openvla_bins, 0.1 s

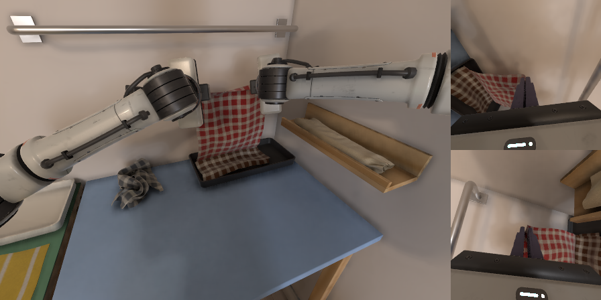R 119 -195 607, 11 -29 95, 11 95 28, 9. L -73 -152 538, 2 -28 96, -11 -95 -28, 2. Base. Head 0 32. Camera 427, 0 -85 -53

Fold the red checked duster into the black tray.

128 127 127 129 128 128 10 128 127 128 129 128 128 0 128 128 128 128 128
